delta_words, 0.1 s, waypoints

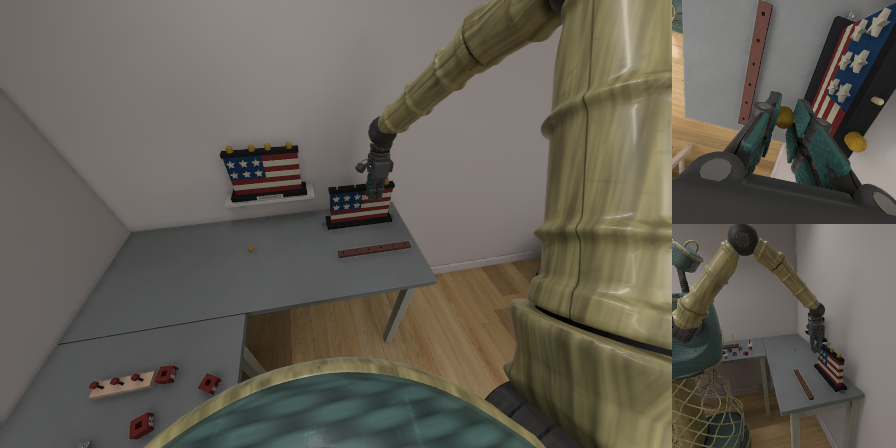R 143 499 685, 0 100 -2, -18 2 98, 18. Base. Head -12 44. Camera 726, 0 69 72, 100 0 0

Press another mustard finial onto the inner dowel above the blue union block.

R left 16 up 9 away 23 tipaway 0 close 17 B499500500 E502499
